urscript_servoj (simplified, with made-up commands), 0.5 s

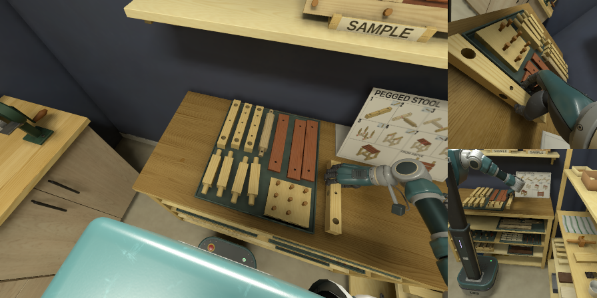R joints 20 54 -30 76 96 -72 -100, 470 -322 909, 14 0 -99, -4 100 -1, 32, tips 15 24 124, 20 71 125, 4 71 125, -13 71 122, -28 68 109. Torso joints 878. Base. Head 18 60. Camera 117 15 1583, 48 16 -86, 31 -95 0
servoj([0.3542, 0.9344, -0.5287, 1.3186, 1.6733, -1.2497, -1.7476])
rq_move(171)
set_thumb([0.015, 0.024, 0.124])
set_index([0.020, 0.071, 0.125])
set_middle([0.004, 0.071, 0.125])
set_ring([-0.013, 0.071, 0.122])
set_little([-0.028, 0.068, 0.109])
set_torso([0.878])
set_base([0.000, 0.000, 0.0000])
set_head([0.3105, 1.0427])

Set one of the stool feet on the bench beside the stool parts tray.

servoj([0.3648, 0.8959, -0.5436, 1.2526, 1.6572, -1.2521, -1.7908])
rq_move(210)
set_thumb([0.015, 0.063, 0.108])
set_index([0.020, 0.048, 0.118])
set_middle([0.004, 0.059, 0.122])
set_ring([-0.012, 0.064, 0.120])
